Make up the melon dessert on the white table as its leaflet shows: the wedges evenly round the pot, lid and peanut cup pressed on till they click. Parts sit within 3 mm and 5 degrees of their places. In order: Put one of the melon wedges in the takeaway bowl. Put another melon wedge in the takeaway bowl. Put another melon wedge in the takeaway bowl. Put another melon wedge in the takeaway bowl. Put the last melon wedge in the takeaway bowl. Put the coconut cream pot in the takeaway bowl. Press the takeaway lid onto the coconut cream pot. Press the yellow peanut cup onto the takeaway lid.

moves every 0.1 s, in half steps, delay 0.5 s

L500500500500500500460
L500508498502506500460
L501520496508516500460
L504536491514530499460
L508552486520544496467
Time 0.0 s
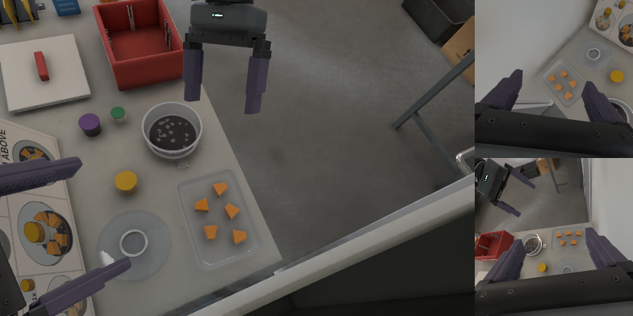C562 R480578272565555552553517417094e367504234 L510595319501572430420543543094e449535409

L507562484521552494500
L509564486523554493500e637520479
L510564488525554491500e638510475
L514564489524554487500e618510459
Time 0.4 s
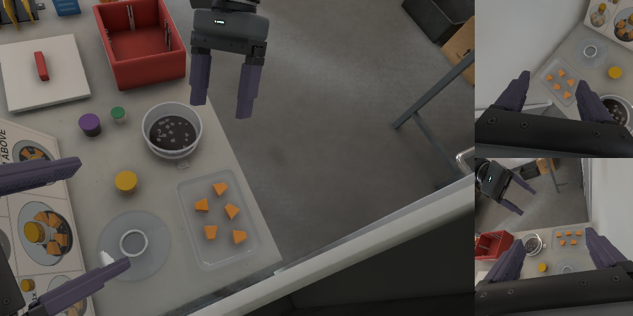C562 R480578272565555552553517417094e367504234 L510602318491577437429540559051e458538410

L512564488519554484500e608504450
L514564487517554484500e598498446
L518564490517554480500e576502438
L518562486516554479500
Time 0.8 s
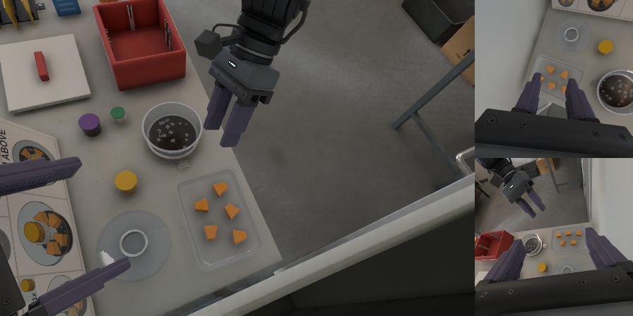C562 R480578272566555552553517417094e367504234 L512614315475586456457532585040e487543405

L515562485514554479500
L519562482510554478500
L521564482508554476500
L519568482505554475500
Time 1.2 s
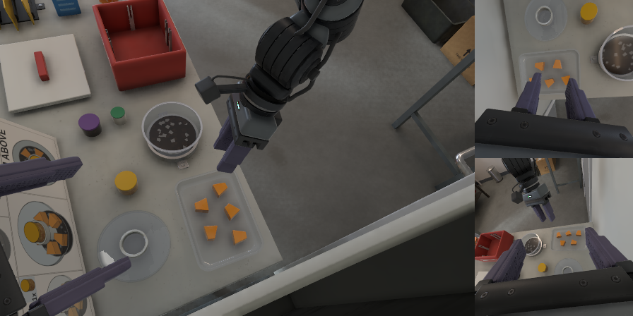C562 R480578272566555552553517417094e367504234 L515629312473594479500521598040e507544393

L517570482502548477500
L513574485500540482500
L510564490499528486500
L505546493498514492500
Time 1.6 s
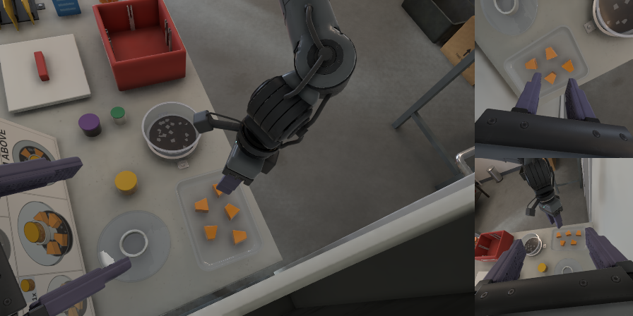C562 R480578272565555552553517417094e367504234 L520645308487599498547508588040e515545379

L502526500
hold
L500500498498500500500
L500500498
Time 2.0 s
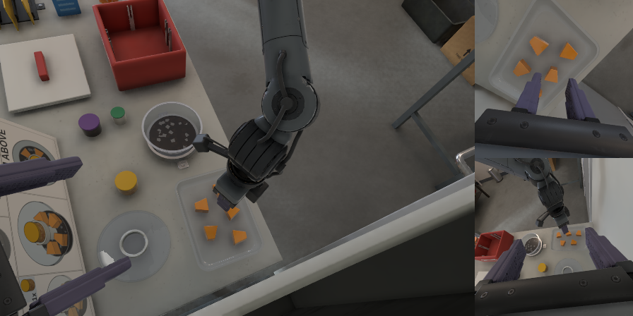C562 R480578272565555552553517417094e367504234 L523658305499600501568500573040e516546370

hold
L498508500
L498520498
L498530498
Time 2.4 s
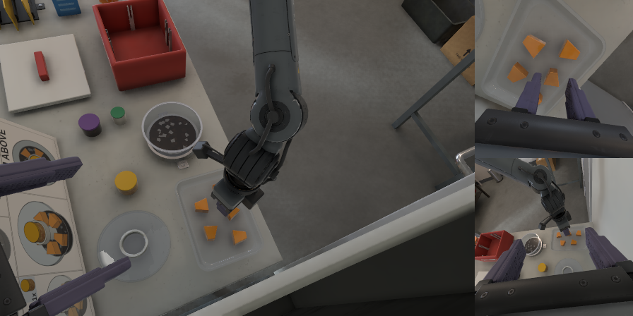C562 R480578272565555552553517417094e367504234 L523662305500600500570500572040e516547368

L498534500
L500528500
L500520498
L500512500
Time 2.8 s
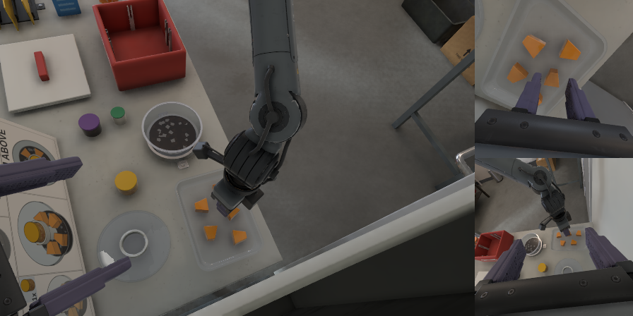C562 R480578272565555552553517417094e367504234 L523665305500600500570500572040e515547367

hold
hold
L500500500500500500482
hold
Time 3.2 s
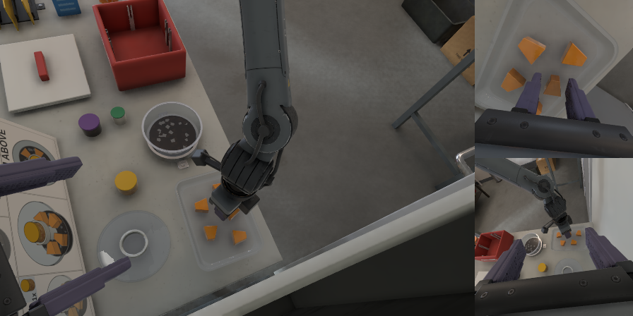C562 R480578272565555552553517417094e367504234 L523670305500600500570500572040e513548362

hold
hold
hold
hold
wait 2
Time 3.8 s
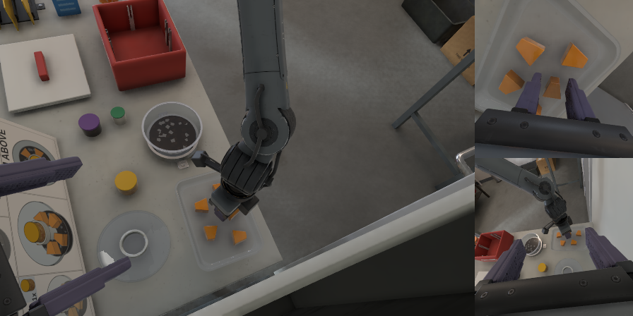C562 R480578272565555552553517417094e367504234 L523671305500600500570500572040e513549362

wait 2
L500482500
L500458500
L499432506
L491416514e525480564
L473424538500502500500
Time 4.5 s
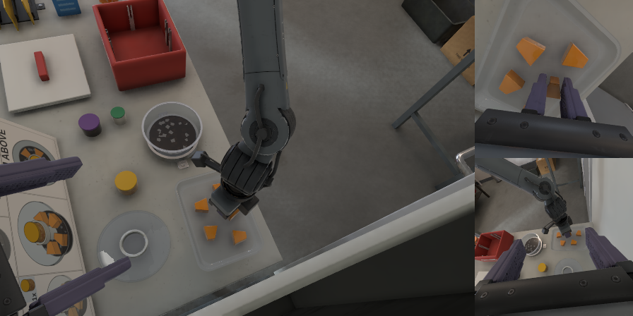C562 R480578272565555552553517417094e367504234 L523671305500600500570500572025e513549362

L453446562500504500500
L436474582502504500500
L433492586502504500500
L434500588500506502500
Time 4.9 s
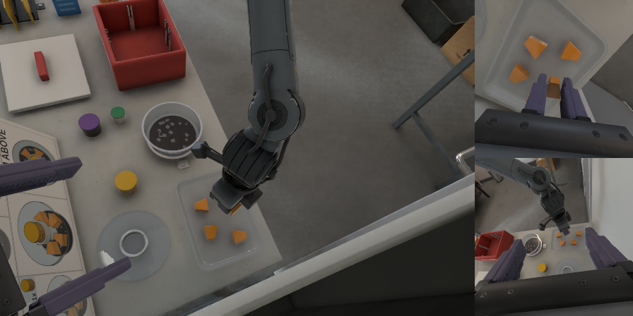C562 R480578272565555552553517417094e367504234 L521655307500600499570500572025e517546373

L434502588500506502500
L435504584500506500500e504468552
L441506575
L463518550500502500500
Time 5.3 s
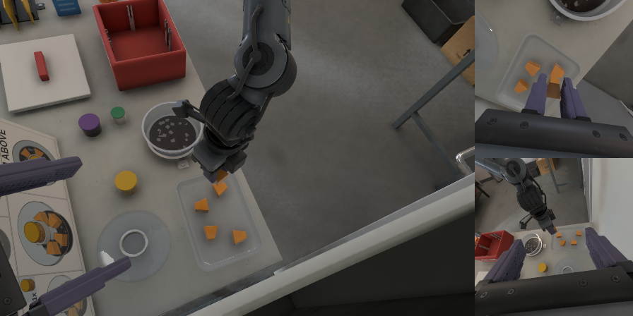C562 R480578272565555552553517417094e367504234 L510649322501600500572499570025e517541390

L482528524
L493520505
hold
hold
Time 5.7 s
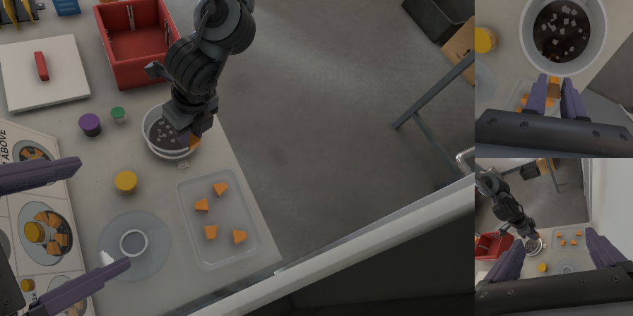C562 R480578272565555552553517417094e367504234 L496650340500600500574500567025e517534402

hold
L500516500
L498532502
L496540501
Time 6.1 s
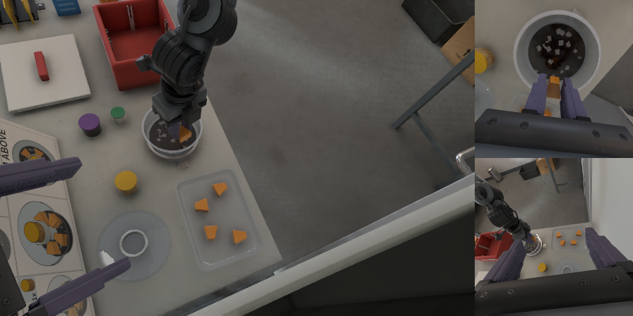C562 R480578272565555552553517417094e367504234 L493654343500600500575500566025e516535402

L498540500
L500534500
L502522500
L500510500
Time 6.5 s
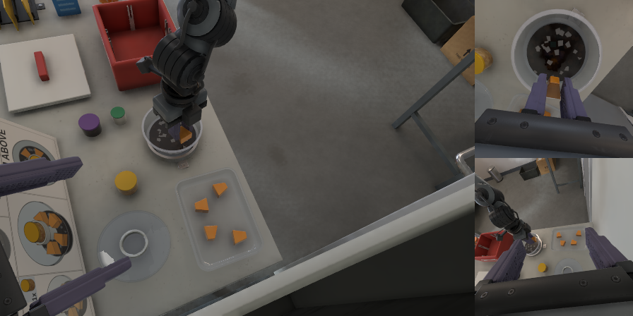C562 R480578272565555552553517417094e367504234 L493657343500600500575500566025e514537401

hold
hold
L500500500500502500500
hold
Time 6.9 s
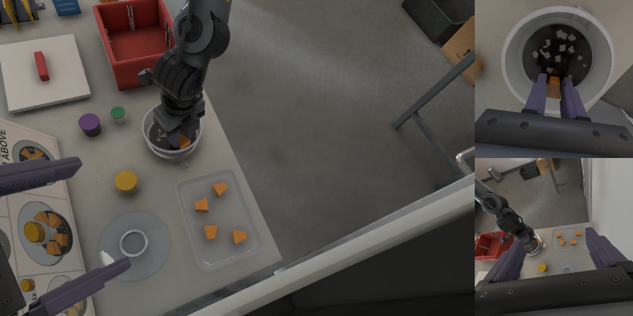C562 R480578272565555552553517417094e367504234 L493665343500600500575500566025e511540397

hold
L500500500500500500505
hold
hold
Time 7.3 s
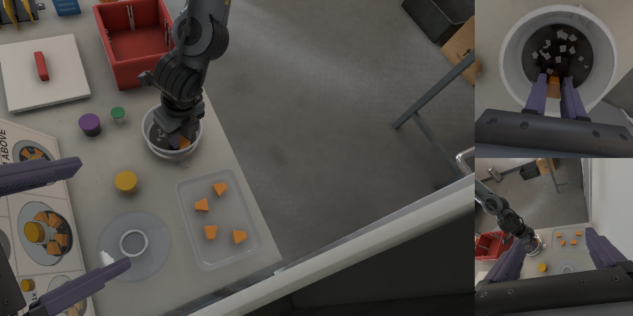C562 R480578272565555552553517417094e367504234 L493665343500600500575500566025e511540397

hold
hold
hold
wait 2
L500482500
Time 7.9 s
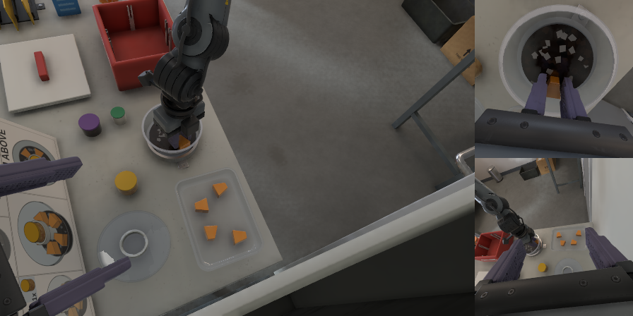C562 R480578272565555552553517417094e367504234 L493665343500600500575500566030e511540397

L502462500500502500500
L505450493502518502500
L507450484507538505505
L509466474509552506500e536496466
L511488473511558506500
L513498473513562504500
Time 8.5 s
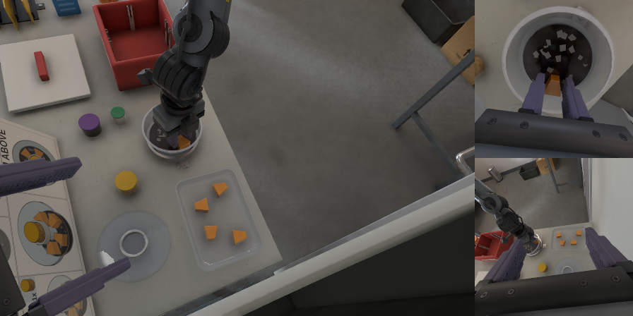C562 R480578272565555552553517417094e367504234 L493661343500600500576500565030e513538399

L511500473513562504500
L513500473513562502500
L515500473514562499500
L515498473514562497500
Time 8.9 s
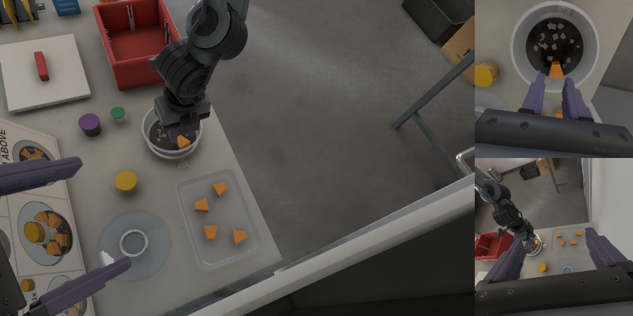C562 R480578272565555552553517417094e367504234 L495654339498600507594500535035e520537394

L515498471514562497500
L517498472513560495500
L517500470511560494500
L517500470511562492500
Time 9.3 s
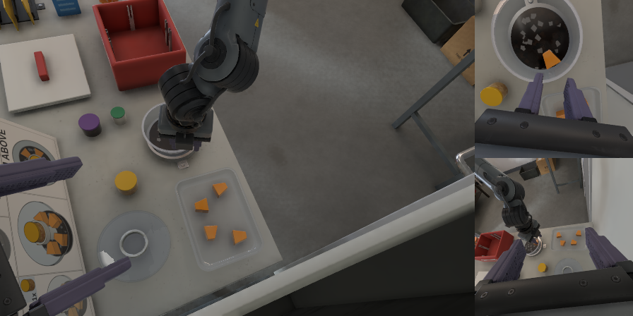C562 R480578272565555552553517417094e367504234 L498654332504598518598500481035e522540381

L517498470510562490500
L516498468508562490500
L518498468506562489500
L518498466506562489500
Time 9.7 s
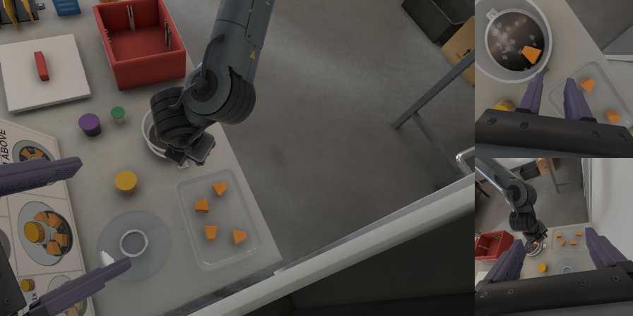C562 R480578272565555552553517417094e367504234 L502653327515596522582500443035e523542369

L515498464506562489500
L515498464502560487500
L515498464500560488500
L515498464500562488500e520470435
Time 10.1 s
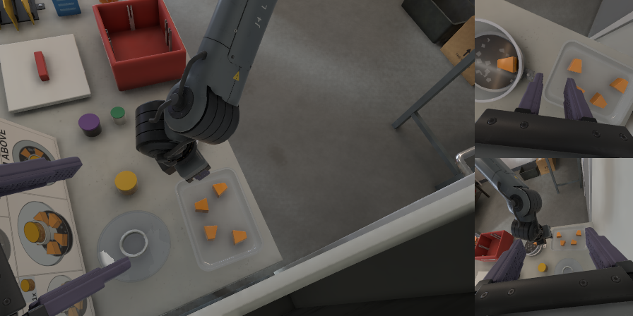C562 R480578272565555552553517417094e367504234 L506653319534593515541500409035e525541359

L513498461498562488500e514468428
L511498461497562486500e508466427
L510498466495562487500e502466424
L509498464494562489500e496468427
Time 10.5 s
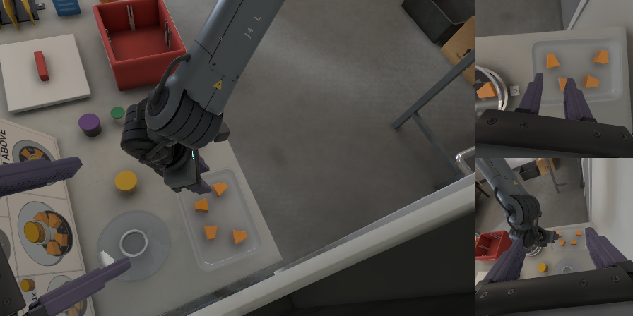C562 R480578272565555552553517417094e367504234 L509653312545589500501500400035e529537348

L511498463494562491500e493474444
L510500467494558491500e496484470
L506500470493554493500e506500509
L502500469491554494500e514512538
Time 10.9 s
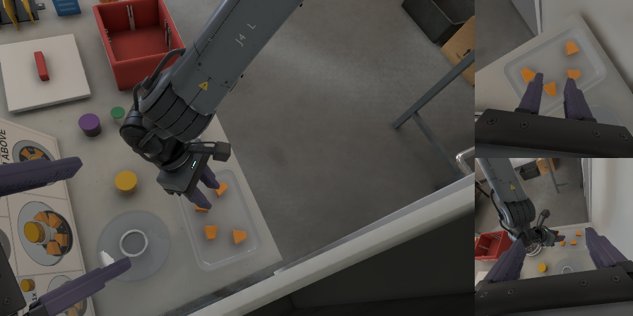C562 R480578272565555552553517417094e367504234 L511652303548584476455500411035e531530331

L506498468489558494500e513514546
L504506467487562494500e504518540
L504518467487560496500e492524532
L500528478490546500500e483530528
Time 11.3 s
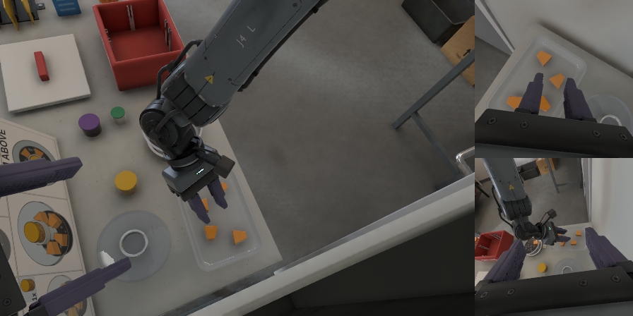C562 R480578272565555552553517417094e367504234 L513652295537580452421500439035e531526325

L500534488494524501500e477532529
L500528498498508500500e480526522
hold
L500502502
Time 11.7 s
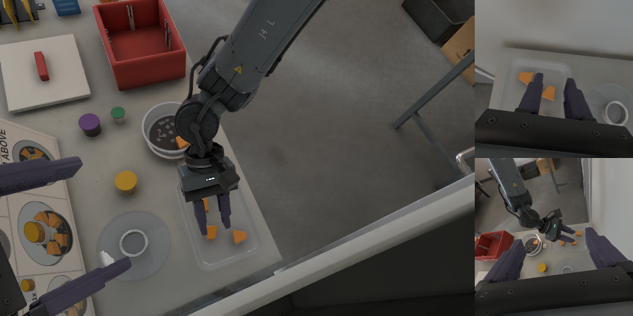C562 R480578272565555552553517417094e367504234 L514654287515574434402501479035e531530333

L500502502500500500500
hold
L500500500
L500508500
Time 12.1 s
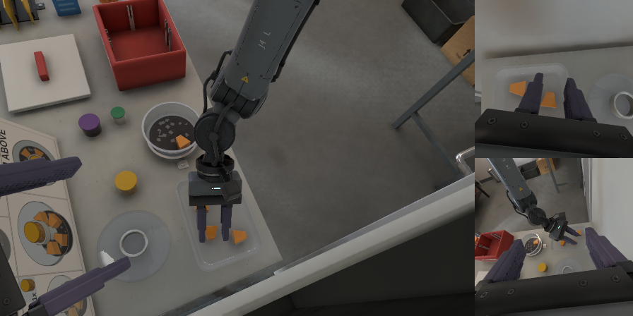C562 R480578272565555552553517417094e367504234 L514659286507572431401500490035e528535337

L500520500e485518517
L498528502e477528527
L501532504e468530527
L500530500e467526521
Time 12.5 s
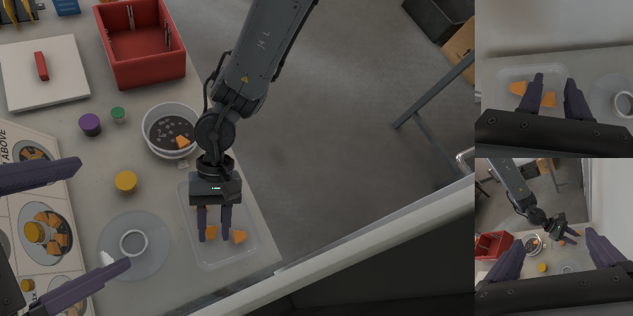C562 R480578272565555552553517417094e367504234 L514659286507572431400500490035e528535337

L500522500e472520516
L500512502e483512509
hold
hold
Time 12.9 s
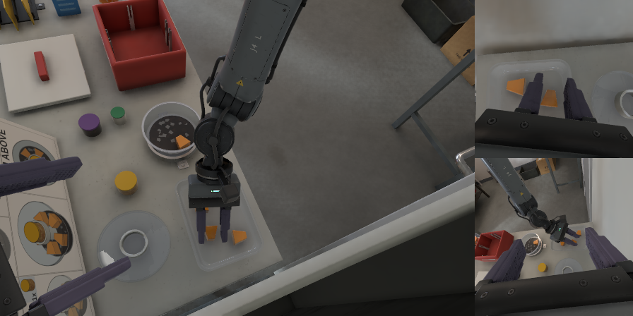C562 R480578272565555552553517417094e367504234 L514664286507572431401500490035e523540342

L500500498500500500481
hold
hold
hold
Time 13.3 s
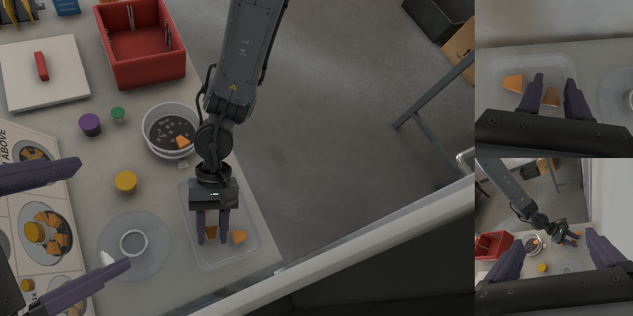C562 R480578272565555552553517417094e367504234 L514668286507572431400500490035e518543344

hold
hold
hold
hold
L500482500
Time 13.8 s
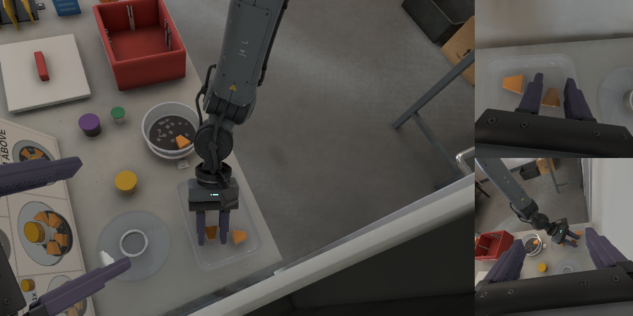C562 R480578272565555552553517417094e367504234 L514668286507572431400500490020e518543344

L500460502e553468512
L503432506e577452530
L497416515e582444545
L485422538e564452549
L472442567
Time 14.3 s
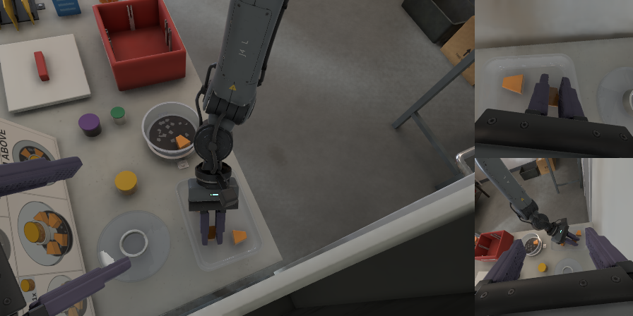C562 R480578272565555552553517417094e367504234 L513666286507572431400500490019e520542344

L462470589
L460492599e493510560
L459502604
L459504604
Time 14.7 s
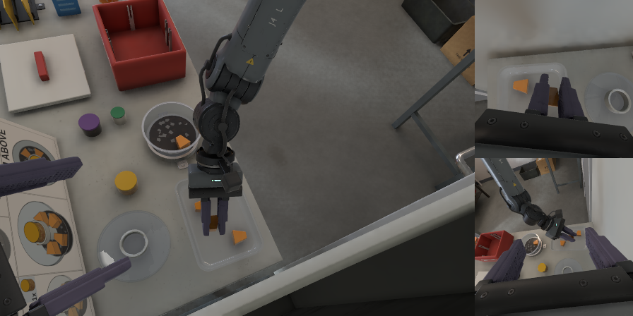C562 R480578272566555552553517417094e367504234 L513650290507572431401500490019e536531352

L461502601
L461502601
L460500599e471516559
L460500597
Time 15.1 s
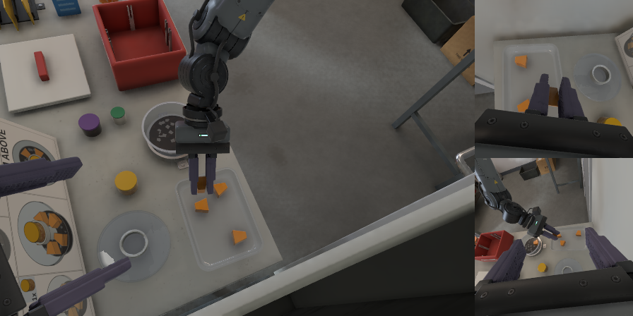C562 R480578272565555552553517417094e367504234 L504646311507572431400500490019e537531364

L464504597
L465508584e461514550
L478518555e463514540
L489528529
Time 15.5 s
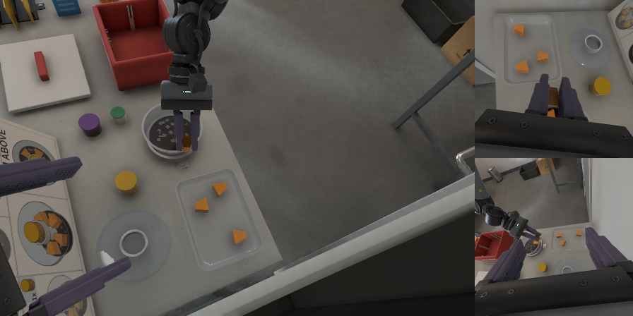C562 R480578272565555552553517417094e367504234 L496646333507572431400500490019e532535375

L497520507
hold
hold
hold
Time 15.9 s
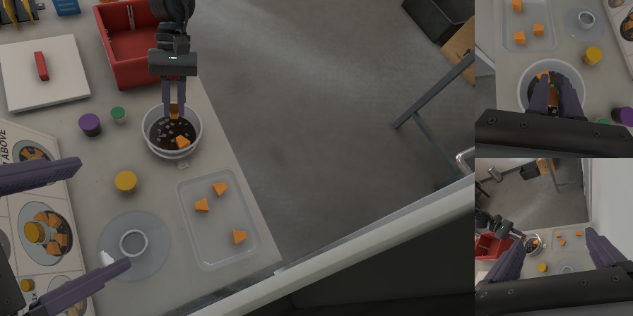C562 R480578272565555552553517417094e367504234 L489648351507572431400500490019e523538385

L500516500
L500532502
L498540502
L500542500
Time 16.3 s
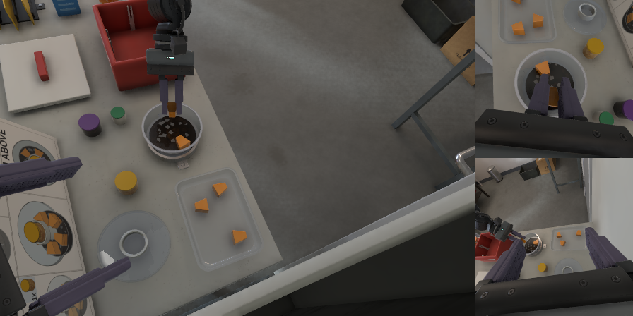C562 R480578272565555552553517417094e367504234 L488651352507572431401500490019e521540386

L500534500
L498524500
hold
hold
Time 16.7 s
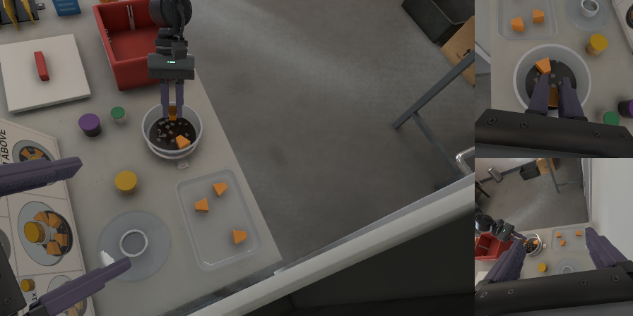C562 R480578272565555552553517417094e367504234 L488657352507572431400500490019e516543386

hold
hold
L500500500500500500510
L500500500500500500505
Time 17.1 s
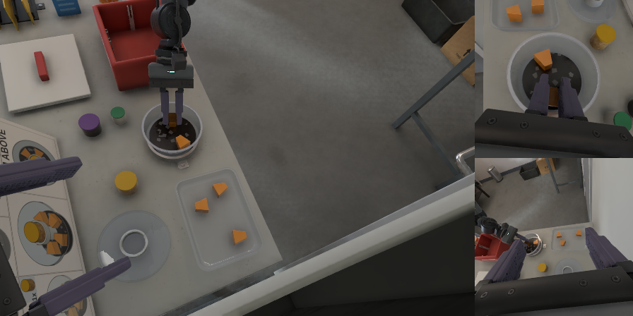C562 R480578272565555552553517417094e367504234 L488662352507572431400500490019e510546386

hold
hold
hold
hold
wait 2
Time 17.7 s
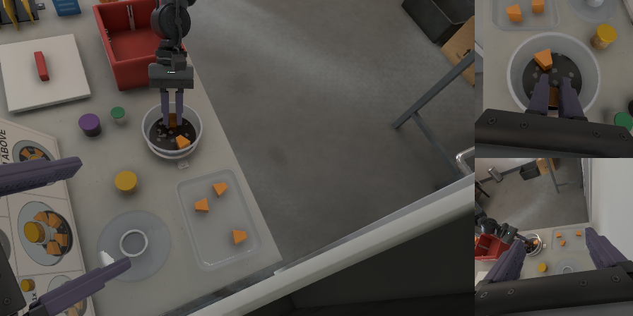C562 R480578272565555552553517417094e367504234 L488662352507572431400500490019e511545386

L500484500
L504466497500496500500
L516452489502482500500
L524450475502466502514
L530468468502452502500
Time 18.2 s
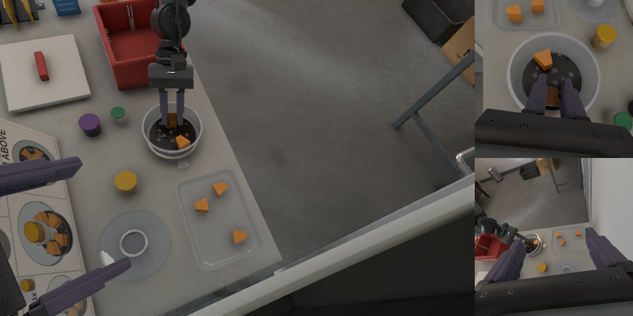C562 R480578272565555552553517417094e367504234 L488662352507572431400500490024e511545386

L537490462502442502500e494506491
L537500462504440501500
L539500460504440501500
L538500464503440504500
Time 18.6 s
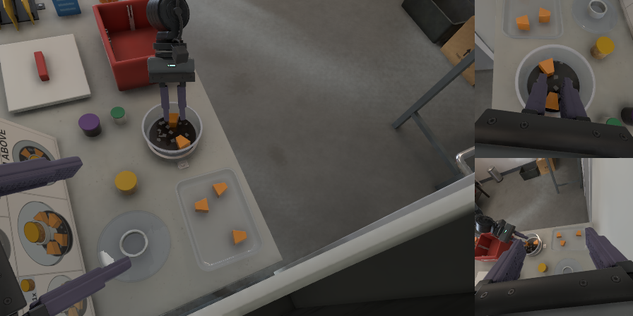C562 R480578272565555552553517417094e367504234 L491653349516573433403500477024e519541386

L536500464503438504500
L534500467503438504500
L534500467503440504500
L534500467503440504500
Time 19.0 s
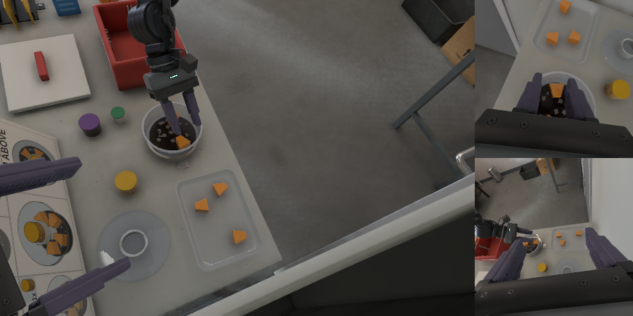C562 R480578272565555552553517417094e367504234 L500652341542575449422500437038e518542384

L534500465501440506500
L530500466501440506500
L530500468501440504500
L528500464499440504500
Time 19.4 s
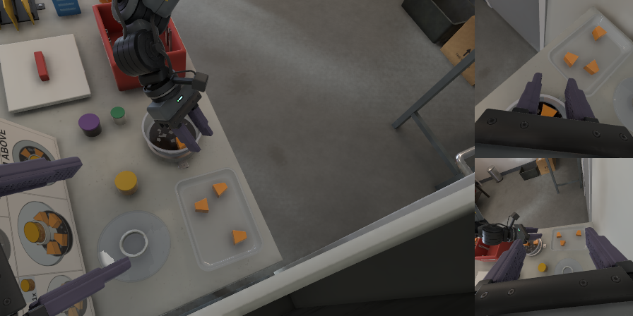C562 R480578272565555552553517417094e367504234 L509652333559577478465500406038e514545381

L528502464499440504500
L526514466499444504500
L523526469499450504500
L513532483500468502500
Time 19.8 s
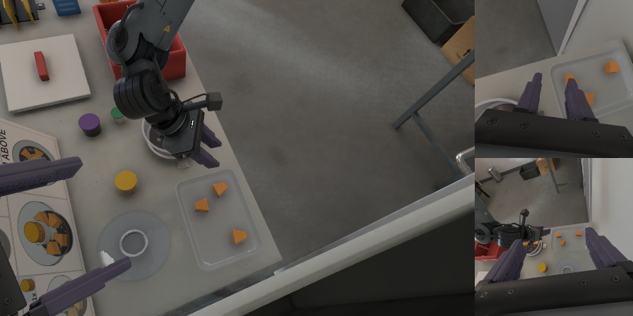C562 R480578272565555552553517417094e367504234 L515652325560580506510500401038e509548377

L505532493500486502500
L500520500
hold
hold
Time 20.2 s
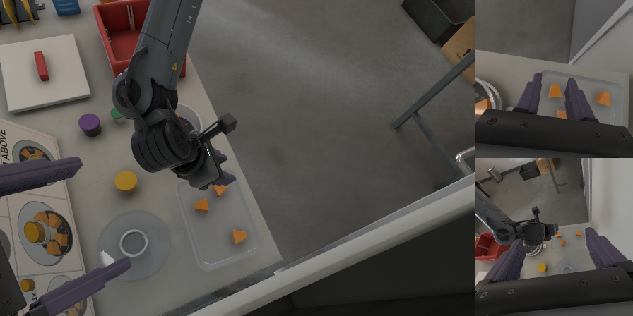C562 R480578272565555552553517417094e367504234 L520655319552582526546500411038e498553369

L502512500
L500526500
L498532500
L500530500
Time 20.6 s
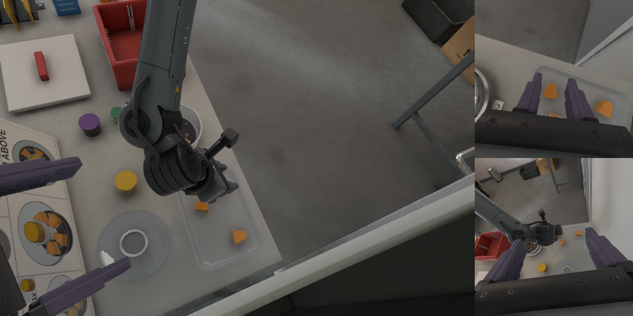C562 R480578272565555552553517417094e367504234 L521659318549582530551500414038e494554365

L502524500
L500518500
L498510500
hold
